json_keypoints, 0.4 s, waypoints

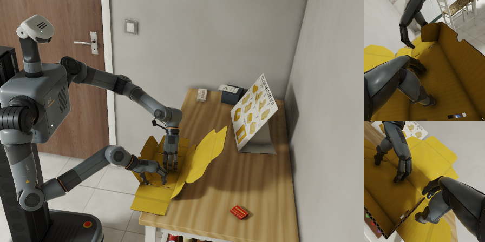R 558 -89 829, 28 8 -96, 93 23 29, 53, tips 17 11 124, 27 81 124, 6 81 124, -16 82 121. L 589 77 798, 1 -1 -100, -13 99 -1, 76, tips 16 0 124, 28 -92 125, 6 -94 124, -17 -95 121. Base. Camera 752 -1262 1870, -7 85 -53, 99 12 6
{"right": {"points": [523.8, -98.4, 943.4, 523.6, -97.2, 818.0, 591.6, -79.9, 839.5], "thumb": [16.9, 11.3, 123.9], "index": [26.7, 80.8, 124.2], "middle": [5.6, 81.4, 124.3], "ring": [-15.7, 82.2, 121.0]}, "left": {"points": [588.3, 77.6, 918.1, 583.2, 124.6, 797.9, 595.4, 29.4, 798.4], "thumb": [16.4, -0.1, 123.7], "index": [27.7, -91.8, 124.9], "middle": [5.6, -93.5, 124.0], "ring": [-16.9, -95.0, 121.0]}, "base": [0.0, 0.0, 0.000]}

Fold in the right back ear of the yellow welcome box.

{"right": {"points": [554.2, -167.8, 940.6, 527.3, -146.9, 819.9, 599.6, -148.1, 825.4], "thumb": [16.6, 12.2, 123.7], "index": [26.2, 81.0, 124.2], "middle": [5.6, 81.6, 124.3], "ring": [-16.1, 82.1, 120.9]}, "left": {"points": [588.3, 78.5, 906.1, 581.7, 125.4, 786.0, 593.7, 30.9, 786.2], "thumb": [16.4, -1.1, 123.7], "index": [27.7, -93.0, 124.9], "middle": [5.6, -93.4, 124.8], "ring": [-17.0, -94.8, 121.0]}}
